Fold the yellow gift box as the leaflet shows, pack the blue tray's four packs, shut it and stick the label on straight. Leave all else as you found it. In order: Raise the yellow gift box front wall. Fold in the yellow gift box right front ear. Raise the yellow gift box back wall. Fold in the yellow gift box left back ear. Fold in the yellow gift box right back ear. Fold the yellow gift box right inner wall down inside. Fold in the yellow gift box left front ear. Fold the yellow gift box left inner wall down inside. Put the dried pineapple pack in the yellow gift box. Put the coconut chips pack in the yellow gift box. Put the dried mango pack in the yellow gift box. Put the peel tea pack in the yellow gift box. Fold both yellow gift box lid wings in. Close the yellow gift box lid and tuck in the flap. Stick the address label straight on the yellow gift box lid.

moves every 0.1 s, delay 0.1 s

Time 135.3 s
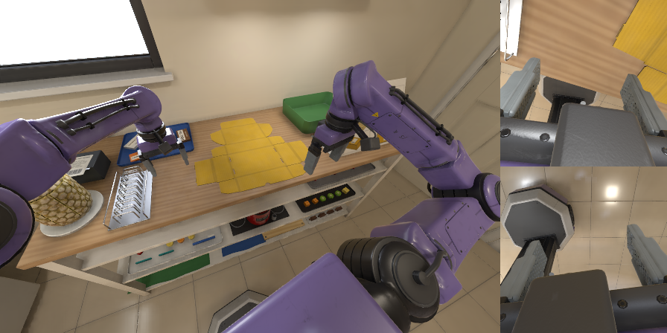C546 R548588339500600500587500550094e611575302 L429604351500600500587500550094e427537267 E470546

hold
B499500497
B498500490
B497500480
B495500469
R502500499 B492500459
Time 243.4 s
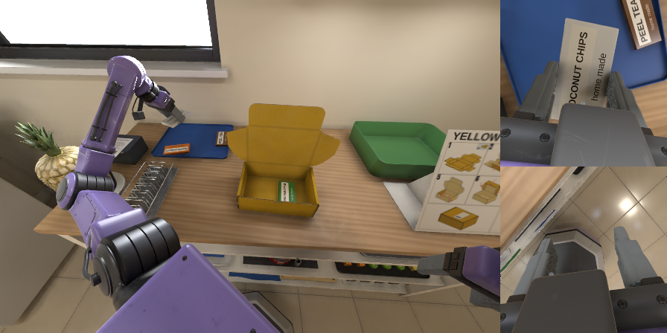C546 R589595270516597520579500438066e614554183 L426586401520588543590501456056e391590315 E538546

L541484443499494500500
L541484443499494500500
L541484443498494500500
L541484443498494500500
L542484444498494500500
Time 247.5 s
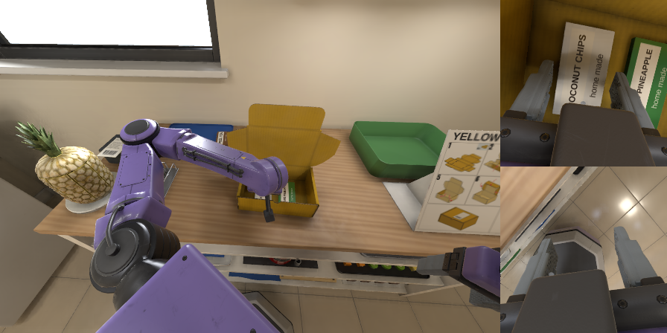C546 R589596270516597520579500438066e614554183 L508616341505588547599500489066e426567344 E538546

L484442506498505502500
L468454512497511503500
L451472518495516505500
L439487521494519506500
L434496523493521507500
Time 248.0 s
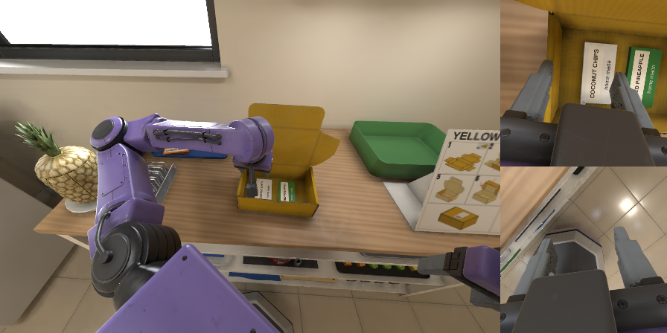C546 R589595270516597520579500438066e614554183 L495598346508591542596503473066e409567335 E538546

L432500524493522507500
L432501525493522507500
L432501526493522507500
L433501529493523507500
L435501532493523507500
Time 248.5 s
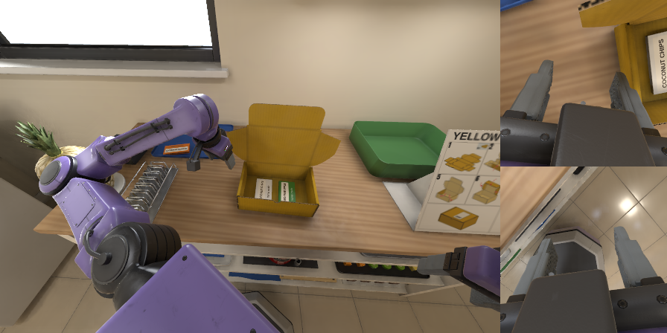C546 R589595270516597520579500438066e614554183 L468598356511595529583507444066e389580315 E538546

L437501535493523507500
L439501539493523507500
L441502542493523507500
L443502545493523507500
L445502548493522508500
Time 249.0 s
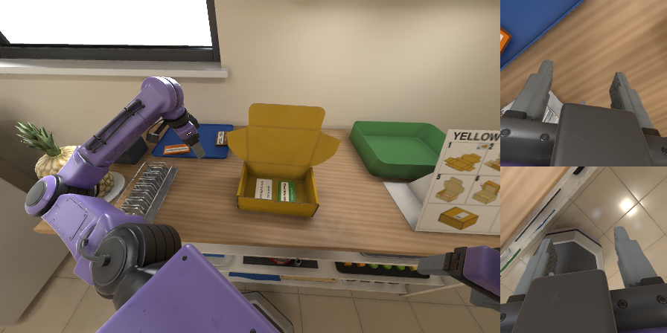C546 R589595270516597520579500438066e614554183 L443598372510598516559507420066e386584310 E538546

L446501550494522508500
L447501550494522507500
L448503550494522507500
L450510548494522507500
L454520544495520507500
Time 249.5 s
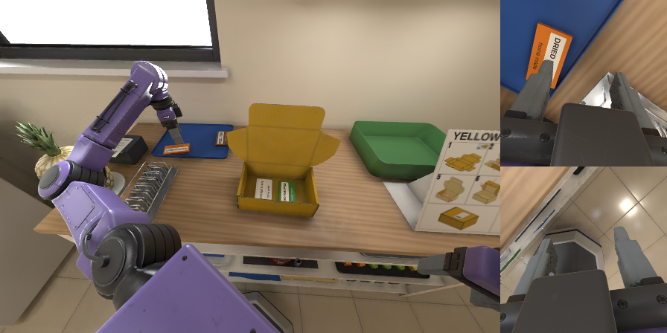C546 R589595270516597520579500438066e614554183 L422600393504600503531502405066e392579319 E538546

L467533531497514505500
L480542518
L491534507500503502500
L496520502
hold
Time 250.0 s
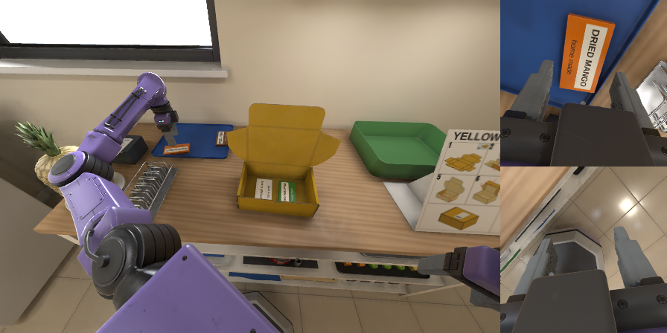C546 R589595270516597520579500438066e614554183 L414612401500600500519500402066e394578322 E538546

hold
hold
hold
L498515500
L497528499
L497536499
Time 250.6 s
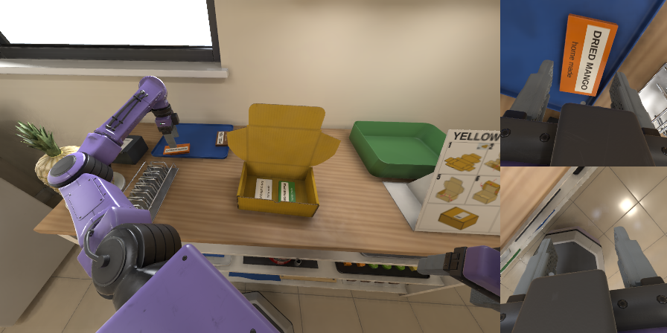C546 R589595270516597520579500438066e614554183 L413616401500600500519500402066e393579321 E538546

L498533499
L499522499
hold
L499506499500500500489
hold
